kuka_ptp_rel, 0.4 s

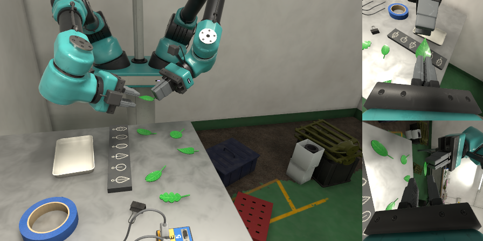R joints -8 69 37 41 100 -18, 740 -17 175, -45 78 -43, -21 37 90, 22. L joints -4 42 93 75 34 57, 689 60 165, 45 -77 -46, -87 -50 0, 3. Camera 1424 16 504, -85 14 -51, 13 99 5

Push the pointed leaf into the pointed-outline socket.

R: PTP_REL {A1 -0.80, A2 -0.47, A3 0.99, A4 -1.02, A5 -0.52, A6 1.57}
L: GRIP(0.4)
